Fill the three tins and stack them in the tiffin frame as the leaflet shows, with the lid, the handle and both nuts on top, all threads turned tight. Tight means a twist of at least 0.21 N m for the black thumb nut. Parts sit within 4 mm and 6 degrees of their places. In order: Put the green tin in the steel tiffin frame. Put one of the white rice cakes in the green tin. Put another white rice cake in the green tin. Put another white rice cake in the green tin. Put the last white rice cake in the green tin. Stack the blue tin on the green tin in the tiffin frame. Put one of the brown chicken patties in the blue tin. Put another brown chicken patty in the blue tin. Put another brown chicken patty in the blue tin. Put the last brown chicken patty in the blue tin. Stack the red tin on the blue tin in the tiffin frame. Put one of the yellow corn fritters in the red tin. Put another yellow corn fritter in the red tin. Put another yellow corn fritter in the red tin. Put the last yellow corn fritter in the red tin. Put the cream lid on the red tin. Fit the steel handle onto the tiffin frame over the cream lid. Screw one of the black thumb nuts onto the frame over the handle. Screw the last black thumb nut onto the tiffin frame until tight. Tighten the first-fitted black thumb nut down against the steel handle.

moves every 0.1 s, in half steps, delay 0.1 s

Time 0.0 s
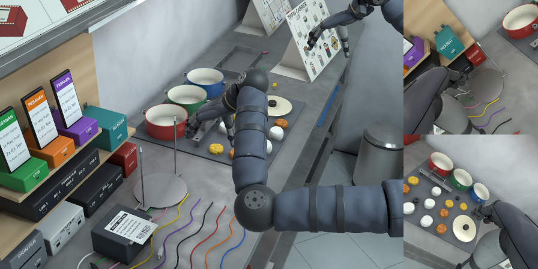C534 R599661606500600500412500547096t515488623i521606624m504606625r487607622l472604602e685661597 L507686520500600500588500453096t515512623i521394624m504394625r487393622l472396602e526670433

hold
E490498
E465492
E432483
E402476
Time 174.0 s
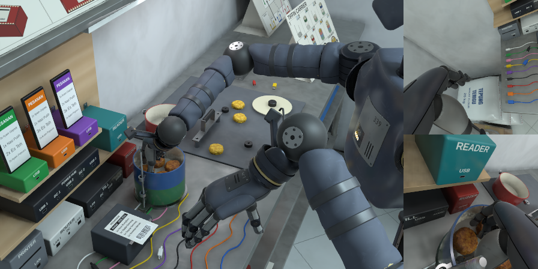C534 R460721530479598495476500597039t515510624i515583625m506543574r490540566l479539559e526653567 L506651401500600500600500507096t515512623i521394624m504394625r487393622l472396602e570645345

hold
hold
Rt500503500i500496500
Rt500504500i500495500
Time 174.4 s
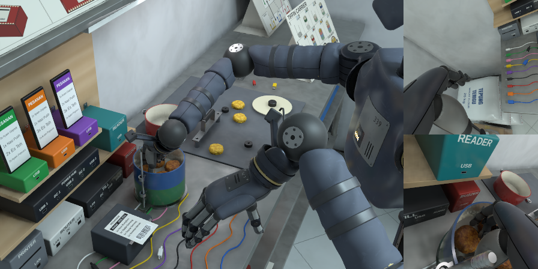C534 R460723531479598495476500597038t515510624i515583625m506543574r490540566l479539559e526653567 L506651401500600500600500507096t515512623i521394624m504394625r487393622l472396602e570645345

Rt500504500i500495500
Rt500504500i500495500
Rt500504500i500495500
Rt500499500i499500500
Rt500503500i500497500m500500499r500500499
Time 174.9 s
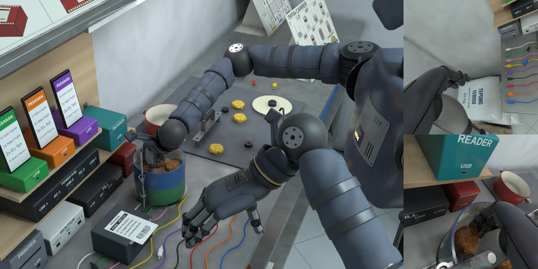C534 R460722531479598495476500597031t515514625i515577625m506543574r490540566l479539559e526653567 L506651401500600500600500507096t515512623i521394624m504394625r487393622l472396602e570645345

Rm500500497r500500497l500500498
Rt501505500i501495500
Rt500505499m500500497r500500497l501500497
Ri500495499m500500497r500501498l501501498
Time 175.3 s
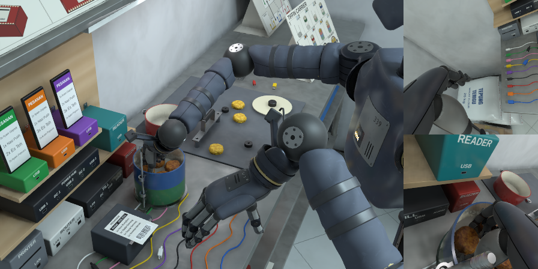C534 R460722531479598495476500597030t515515625i515576626m506543571r490540563l479539557e526653567 L506651401500600500600500507096t515512623i521394624m504394625r487393622l472396602e570645345

Ri500495499r500501498
Rt500505500m500500498l500501499
hold
R497496500
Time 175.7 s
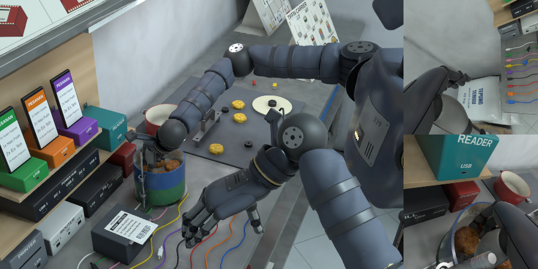C534 R460722531479598495476500597030t515515624i515576625m506544568r490541561l479540555e526653567 L506651401500600500600500507096t515512623i521394624m504394625r487393622l472396602e570645345

R496494501499500499500
R496498501
R497504503t500504500i500497500
Rt500501500i500499500
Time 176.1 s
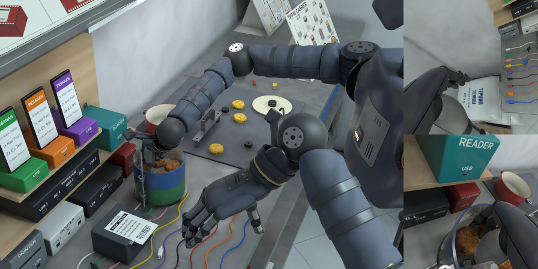C534 R460722531480598494476501597030t515515625i515576625m506544568r490541561l479540555e526653567 L506651401500600500600500507096t515512623i521394624m504394625r487393622l472396602e570645345

R500502500t500499500i500501500
Rt500498500i500502500
Rt500496500i500503500
Rt500495500i500504500
Rt500497500i500505500m500500503r500500502l500500502
Rm500500504
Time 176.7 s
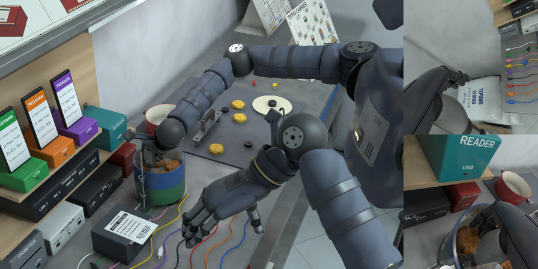C534 R459723531480598494476501597037t515510625i515581625m506544568r490541561l479540555e526653567 L506651400500600500600500507096t515512623i521394624m504394625r487393622l472396602e570645345

Rm500500504r500500502
Rm500500503r500500502l500500502
Rr500500502
hold
Rm500500501r500499501l500499501
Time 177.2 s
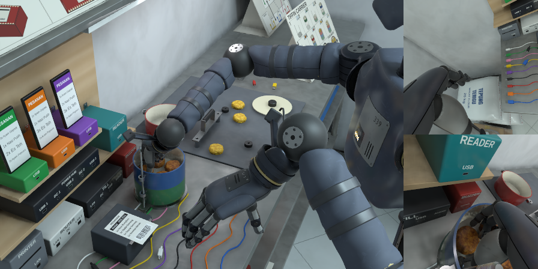C534 R459723531480598494476501597039t515509625i515583625m506543574r490541565l478540559e526653567 L506651400500600500600500507096t515512623i521394624m504394625r487393622l472396602e570645345

R500498500
R500490500
R500478500e496486499
R501468501l501500500e496478501
R501456501
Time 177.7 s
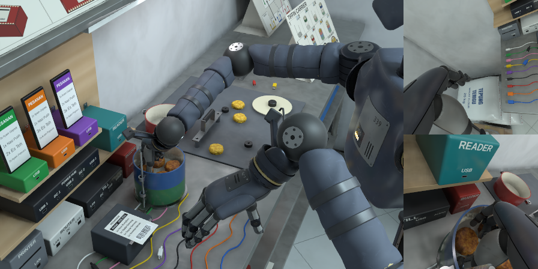C534 R459719531480598494476501597039t515509625i515583625m506543574r490540566l478539559e525650568 L506651401500600500600500507096t515512623i521394624m504394625r487393622l472396602e570645345

R500434500
R500412500
R500400500e501450510
R500396500
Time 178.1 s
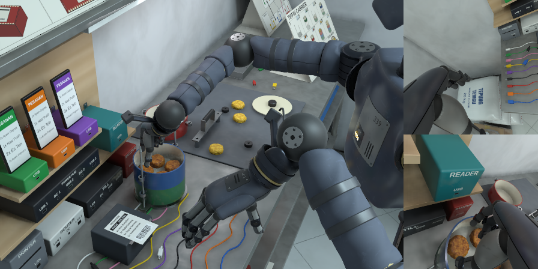C534 R459704531480598494476501597039t515509625i515583625m506543574r490540566l479539559e526642570 L506651401500600500600500507096t515512623i521394624m504394625r487393622l472396602e570645345

R500398500501502499500
R500410500
R499434499500500500500
R500460500
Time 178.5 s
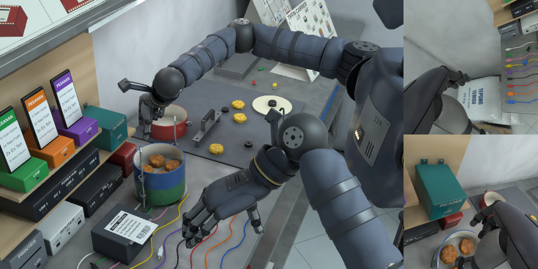C534 R459683531480598495476500597039t515509625i515583625m506543574r490540566l479539559e526634571 L506651400500600500600500507096t515512623i521394624m504394625r487393622l472396602e570645345

R501482501
R500494500
hold
hold
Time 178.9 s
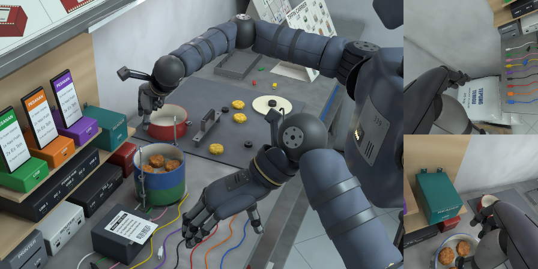C534 R459679531480598495476501597039t515509625i515583625m506543574r490540566l479539559e526633571 L506651401500600500600500507096t515512623i521394624m504394625r487393622l472396602e570645345

hold
Rt500498500i501504501m500500504r500500501
Rt500491501i503511501m499503521r500498512l501498505
Rt500484500i505516500m498525542r498512541l501500525
Rt501482498i505514499m498549543r497539553l497523545
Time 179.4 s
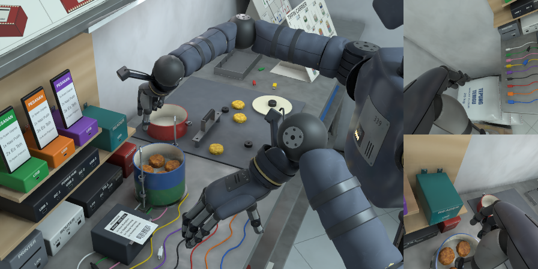C534 R459679531480598495476501597049t515503625i517592626m506544590r490538574l480538563e526633571 L506651401500600500600500507096t515512623i521394624m504394625r487393622l472396602e570645345

Ri504511498m499557526r497565539l490556539
Rm500533509r500547515l492558517
Rm500518500r501524500l496540497
Rr500512498l500517493
